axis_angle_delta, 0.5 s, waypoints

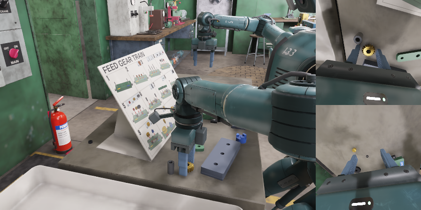R 410 -380 988, 0 0 -100, -99 16 0, 68. L 356 283 876, 0 0 -100, -13 -99 0, 47. Base. Camera 260 812 1274, 29 -88 -39, -95 -30 -2

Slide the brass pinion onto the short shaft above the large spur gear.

right rotation: -0.06 -0.18 -0.98 0.7
left position: 0.0 0.0 0.4; gripper: 2.6
base: 0.0 0.0 0.0
